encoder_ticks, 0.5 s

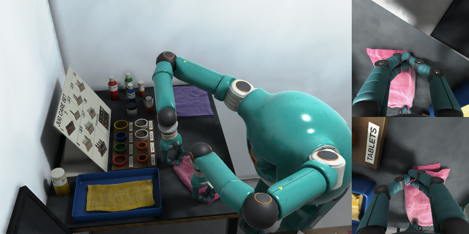R joints 130 84 -93 127 -75 80 64, 410 -216 24, -9 0 -100, -99 -7 9, 0, tips 0 -8 145, 12 4 146, -12 7 145. L joints 129 46 -83 113 -76 81 97, 398 0 22, -9 -1 -100, 99 6 -9, 0, tips 0 5 146, 12 -8 147, -12 -9 146. Torso joints 304. Base. Camera 887 780 1110, -35 -71 -61, -89 46 -3
3525,3007,987,3494,1197,2958,2775,0,0,-8,145,12,4,146,-12,7,145,3516,2571,1101,3337,1185,2971,3156,0,0,5,146,12,-8,147,-12,-9,146,304,0,0,2048

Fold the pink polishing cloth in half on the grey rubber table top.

3527,3008,990,3495,1199,2961,2777,18,0,-20,145,12,20,147,-12,20,147,3516,2572,1102,3337,1185,2971,3156,0,0,-9,139,12,4,142,-12,0,142,304,0,0,2048
